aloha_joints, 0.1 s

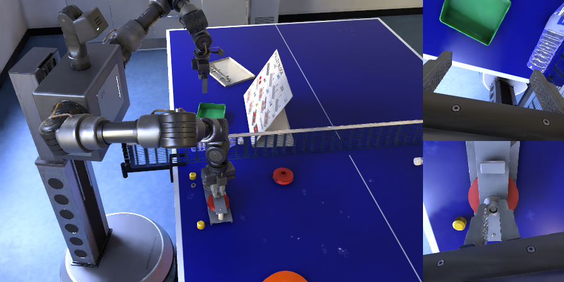R joints 105 11 -128 97 -53 11 -123, 525 -128 84, 0 0 -100, 88 47 0, 16. L joints 132 56 -125 129 -77 18 -6, 401 378 236, -1 0 -100, 27 -96 0, 110. Torso joints 694. Camera 642 -1153 1160, -10 77 -63, 99 12 -1
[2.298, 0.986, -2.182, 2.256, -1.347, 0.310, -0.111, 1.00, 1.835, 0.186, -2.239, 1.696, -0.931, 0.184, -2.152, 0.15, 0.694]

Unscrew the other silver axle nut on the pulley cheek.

[2.299, 0.986, -2.182, 2.256, -1.348, 0.311, -0.111, 1.00, 1.823, 0.196, -2.212, 1.694, -0.959, 0.175, -2.327, 0.25, 0.693]
